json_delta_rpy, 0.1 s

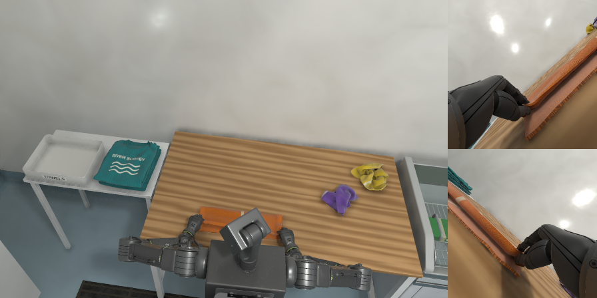R 460 -199 26, 66 21 -72, 69 21 70, 0, tips 12 34 104, 19 45 106, 2 41 105, -11 40 102, -24 42 92. L 491 198 25, 66 -21 -72, -69 22 -69, 0, tips 12 -32 105, 18 -44 106, 4 -43 106, -11 -40 102, -23 -42 92. Base. Camera -552 45 1651, 69 4 -72, 9 -100 3

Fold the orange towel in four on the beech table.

{"right": {"grip": 0.22, "thumb": {"thumb_x": -1.0, "thumb_y": -7.0, "thumb_z": 0.8}, "index": {"index_x": 0.0, "index_y": 5.4, "index_z": 0.1}, "middle": {"middle_x": 0.9, "middle_y": 3.9, "middle_z": -0.1}, "ring": {"ring_x": 0.8, "ring_y": 1.9, "ring_z": -0.9}, "little": {"little_x": -0.2, "little_y": 3.4, "little_z": -0.8}}, "left": {"grip": 0.21, "thumb": {"thumb_x": 0.0, "thumb_y": 7.0, "thumb_z": 1.0}, "index": {"index_x": -0.4, "index_y": -4.3, "index_z": 0.1}, "middle": {"middle_x": 0.6, "middle_y": -4.7, "middle_z": 1.1}, "ring": {"ring_x": -0.2, "ring_y": -3.0, "ring_z": 0.1}, "little": {"little_x": 0.8, "little_y": -1.7, "little_z": -0.9}}}
